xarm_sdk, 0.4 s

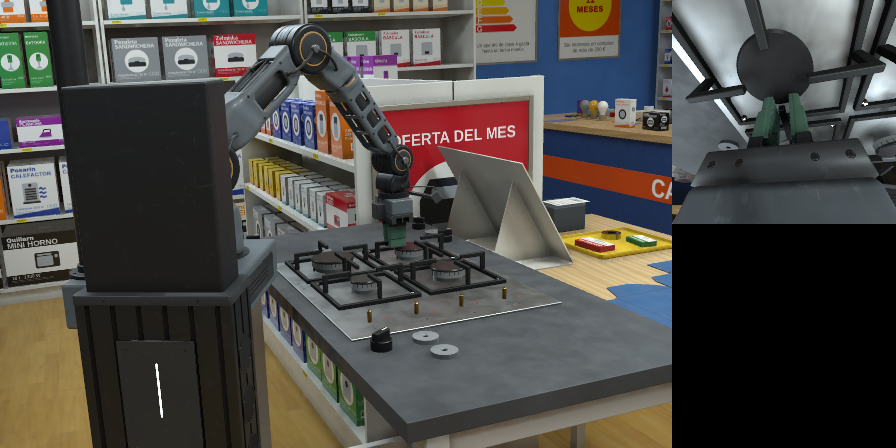R 399 -329 50, 0 0 -100, -88 -47 0, 16. Base. Camera -1248 -454 470, 96 15 -22, 14 -99 -5
arm.set_servo_cartesian([399.0, -329.2, 49.6, 180.0, 0.0, -61.8])
arm.set_gripper_position(142)
base.move(0.0, 0.0, 0.0)

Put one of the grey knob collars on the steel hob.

arm.set_servo_cartesian([403.6, -319.0, 72.3, 180.0, 0.0, -61.8])
arm.set_gripper_position(503)
